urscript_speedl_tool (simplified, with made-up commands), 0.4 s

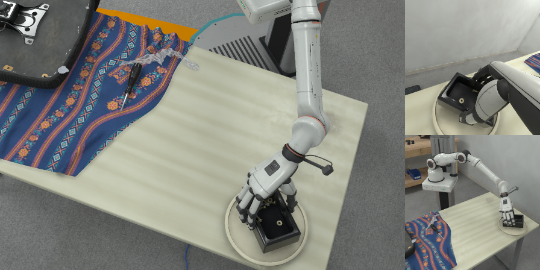R 283 1490 516, 15 91 -39, -93 -1 -37, 107, tips 21 5 178, 30 133 179, 6 133 178, -18 132 172, -39 134 152. Camera 1563, 5 89 46, 100 -6 0

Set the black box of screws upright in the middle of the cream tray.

speedl(in_tool([-0.001, 0.002, 0.004, 0.00, -0.06, 0.00]), a=5)
rq_move(82)
set_thumb([0.000, 0.000, 0.000])
set_index([0.000, 0.000, 0.000])
set_middle([0.000, 0.000, 0.000])
set_ring([0.000, 0.000, 0.000])
set_little([0.000, 0.000, 0.000])
